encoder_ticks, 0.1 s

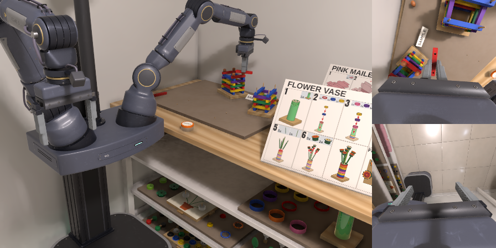R joints 4 10 2 88 -21 82 0, 428 -318 1089, 0 0 -100, 0 -100 0, 110. L joints 51 25 -41 63 15 78 -66, 164 715 1004, -1 0 -100, 36 -93 0, 11. Torso joints 494. Base. Camera 1147 -650 1426, -65 65 -39, 70 71 0
2096,2161,2067,3047,1814,2981,2051,110,2631,2329,1585,2764,2215,2932,1295,11,494,0,0,2048

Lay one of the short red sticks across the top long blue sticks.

2096,2161,2067,3046,1814,2981,2051,110,2599,2377,1605,2683,2213,2968,1342,9,494,0,0,2048
